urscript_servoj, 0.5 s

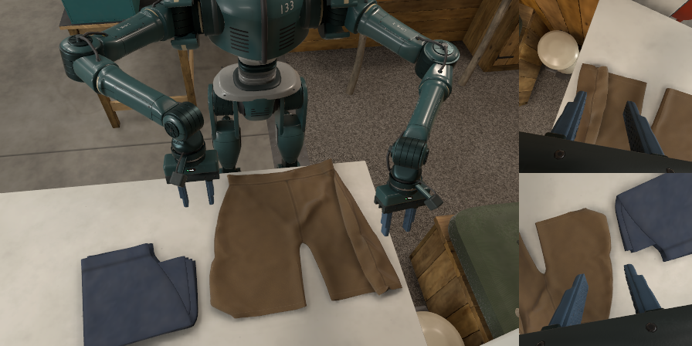R joints 106 41 -101 92 -89 79 51, 553 -200 334, 26 1 -97, 0 -100 -1, 46. L joints 87 40 -91 75 -105 69 45, 635 262 249, 37 1 -93, 12 -99 4, 47. Torso joints 501. Base. Camera 1025 -117 1086, -57 7 -82, 12 99 0
servoj([1.8424, 0.7128, -1.7710, 1.5983, -1.5609, 1.3727, 0.8871]) # right
rq_move(149) # right
servoj([1.5117, 0.6983, -1.5858, 1.3006, -1.8391, 1.2028, 0.7858]) # left
rq_move(147) # left
set_torso([0.501])
set_base([0.000, 0.000, 0.0000])

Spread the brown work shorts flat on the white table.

servoj([1.8474, 0.7128, -1.7715, 1.5984, -1.5569, 1.3751, 0.8865]) # right
servoj([1.5237, 0.6998, -1.5977, 1.3032, -1.8298, 1.2015, 0.7874]) # left
set_torso([0.470])
set_base([0.000, 0.000, 0.0001])
